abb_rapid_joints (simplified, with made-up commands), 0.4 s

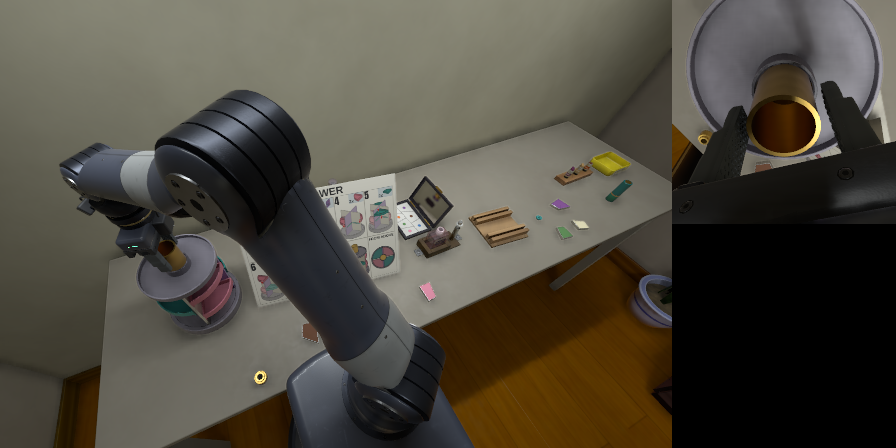R joints -40 37 71 0 72 -37, 451 324 249, 0 0 -100, 97 -23 0, 57. Torso joints 521. Base. Camera 10 125 760, 57 -25 -78, -39 -92 0
MoveAbsJ [-39.5,37.2,70.6,0.3,72.2,-37.3], v10, fine, tool0;
g_MoveTo 56.9;
Set_torso [520.8];
Set_base [0.0,0.0,0.0];

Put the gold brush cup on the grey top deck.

MoveAbsJ [-39.5,35.8,69.0,0.3,75.2,-37.4], v60, fine, tool0;
g_MoveTo 57.1;
Set_base [-0.1,-0.1,0.0];
